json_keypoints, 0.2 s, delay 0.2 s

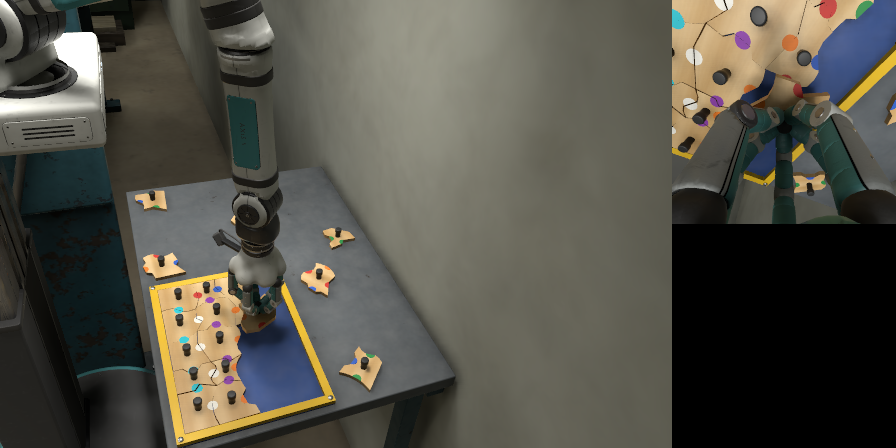R 393 -210 924, 0 1 -100, 95 -31 0, 10, tips 0 -13 146, 13 -4 145, 8 11 145, -7 10 145, -12 -4 145. Base. Camera 219 -977 1751, 31 73 -62, 94 -32 9
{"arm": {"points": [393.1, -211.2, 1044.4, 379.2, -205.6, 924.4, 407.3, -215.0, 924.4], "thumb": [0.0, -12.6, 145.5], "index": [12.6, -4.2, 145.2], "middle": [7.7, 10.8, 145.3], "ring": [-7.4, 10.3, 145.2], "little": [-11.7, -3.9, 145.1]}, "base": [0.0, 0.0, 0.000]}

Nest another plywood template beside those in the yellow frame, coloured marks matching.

{"arm": {"points": [385.3, -230.7, 1039.5, 375.7, -227.5, 919.5, 394.6, -234.0, 919.5], "thumb": [0.0, 0.7, 137.3], "index": [-6.1, 2.5, 133.2], "middle": [-5.0, -6.0, 131.6], "ring": [3.2, -4.9, 133.1], "little": [6.1, 1.2, 133.3]}}
